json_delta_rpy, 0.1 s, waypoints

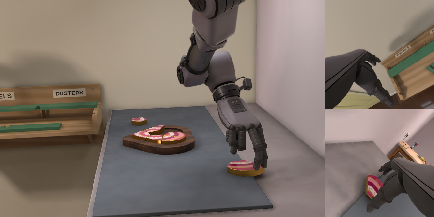R 26 -496 47, 0 0 -100, -94 -34 0, 94, tips 15 -8 124, 25 101 125, 5 101 126, -11 40 66, -27 38 59. L 592 425 264, 0 0 -100, -100 0 0, 96, tips 15 12 123, 26 -105 124, 5 -106 125, -16 -106 122, -40 -102 103. Camera -958 -253 404, 97 -5 -23, -6 -100 -4

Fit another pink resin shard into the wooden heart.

{"right": {"position": {"x": 0.5, "y": -0.8, "z": -11.0}, "rotation": {"roll": 0.4, "pitch": 0.1, "yaw": 0.7}, "grip": 0.87, "thumb": {"thumb_x": 0.0, "thumb_y": 6.0, "thumb_z": 0.0}, "index": {"index_x": -1.0, "index_y": -7.0, "index_z": 0.0}, "middle": {"middle_x": 0.0, "middle_y": -6.0, "middle_z": 0.0}, "ring": {"ring_x": -0.2, "ring_y": 0.5, "ring_z": -0.6}, "little": {"little_x": -0.3, "little_y": -0.1, "little_z": 0.1}}, "left": {"position": {"x": 0.0, "y": 0.1, "z": 0.0}}}
